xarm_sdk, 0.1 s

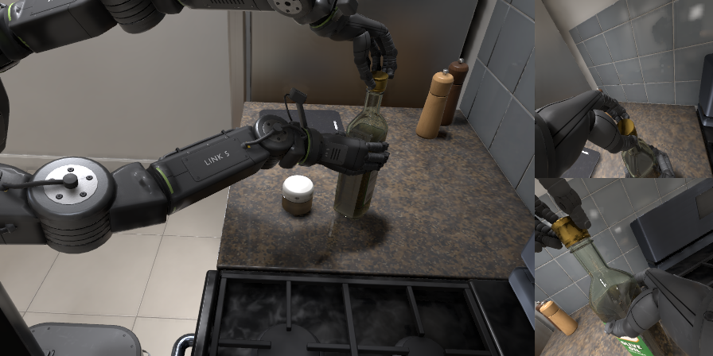R 777 109 162, 53 77 -34, 83 -56 1, 55, tips 14 7 105, 19 74 105, 4 74 105, -9 74 102, -22 74 92. L 776 103 292, 37 -23 -90, -74 -66 -14, 27, tips 13 -20 105, 18 -59 105, 4 -60 105, -10 -53 102, -24 -55 92. Camera 612 -521 570, -1 78 -62, 100 4 2
right.set_servo_cartesian([776.7, 108.6, 162.4, 178.2, -70.0, 57.3])
right.set_gripper_position(578)
right.move_thumb(14.3, 6.7, 104.6)
right.move_index(18.7, 73.9, 105.3)
right.move_middle(4.2, 74.3, 105.3)
right.move_ring(-9.3, 74.2, 102.0)
right.move_little(-22.1, 74.0, 92.0)
left.set_servo_cartesian([776.0, 102.6, 291.7, -171.3, -24.2, -52.0])
left.set_gripper_position(284)
left.move_thumb(12.8, -19.9, 105.0)
left.move_index(17.8, -59.2, 105.0)
left.move_middle(3.6, -59.8, 105.1)
left.move_ring(-10.2, -53.0, 102.4)
left.move_little(-23.6, -54.8, 91.9)

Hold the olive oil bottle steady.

right.set_servo_cartesian([777.7, 108.3, 157.6, 179.7, -69.9, 55.8])
right.set_gripper_position(419)
right.move_thumb(12.6, 53.6, 88.6)
right.move_index(17.3, 46.3, 100.5)
right.move_middle(3.3, 58.8, 102.3)
right.move_ring(-9.3, 66.3, 101.9)
right.move_little(-22.4, 72.1, 93.0)
left.set_servo_cartesian([777.5, 102.1, 287.3, -171.3, -24.2, -61.9])
left.set_gripper_position(127)
left.move_thumb(13.0, -26.2, 103.9)
left.move_index(17.6, -56.9, 105.2)
left.move_middle(3.0, -56.4, 104.6)
left.move_ring(-10.3, -53.4, 102.5)
left.move_little(-23.5, -55.2, 91.9)
